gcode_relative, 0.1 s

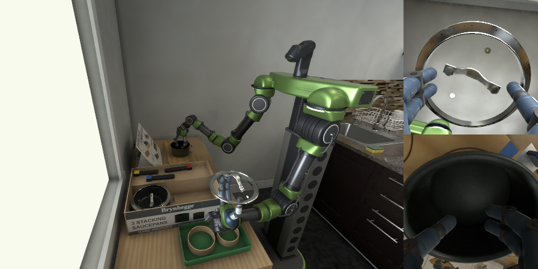R 548 -533 85, 16 17 -97, -74 67 0, 37, tips 0 -28 146, 12 27 147, -12 25 147. L 503 348 366, 0 0 100, 0 100 0, 92, tips 0 57 148, 12 -52 147, -12 -52 147. Base. Camera 730 784 768, -24 -88 -40, -97 25 3

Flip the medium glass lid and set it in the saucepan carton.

T1 G91 G1 X0.0 Y0.0 Z0.0 A0.0 B0.0 C0.0 S28.4
T1 M100 (thumb) 0.0 2.5 -2.0
T1 M100 (index) 0.0 -1.4 -1.0
T1 M100 (middle) 0.0 -2.4 -1.0
T2 G91 G1 X0.0 Y0.0 Z0.0 A0.0 B0.0 C0.0 S126.1
